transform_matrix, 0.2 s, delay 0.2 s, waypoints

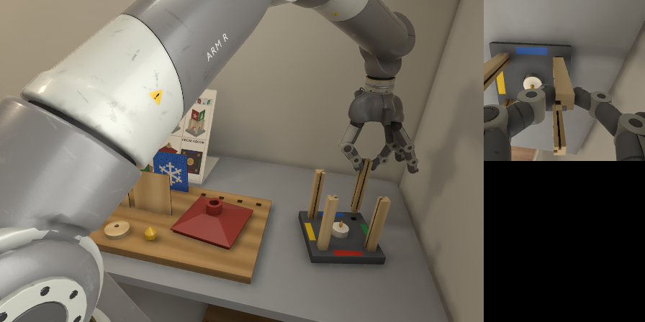R 780 1 192, 7 -6 -100, 69 -72 9, 13, tips 0 -20 175, 30 95 176, 0 16 177, -30 97 176. Camera 61 -220 537, 67 58 -46, 67 -74 5
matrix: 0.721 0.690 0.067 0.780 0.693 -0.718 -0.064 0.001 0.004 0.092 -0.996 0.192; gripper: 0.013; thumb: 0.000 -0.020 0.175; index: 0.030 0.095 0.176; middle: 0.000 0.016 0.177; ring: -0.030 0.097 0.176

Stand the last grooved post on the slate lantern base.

matrix: 0.721 0.690 0.067 0.780 0.693 -0.717 -0.069 -0.003 0.001 0.096 -0.995 0.181; gripper: 0.000; thumb: 0.000 0.002 0.165; middle: 0.000 -0.017 0.159
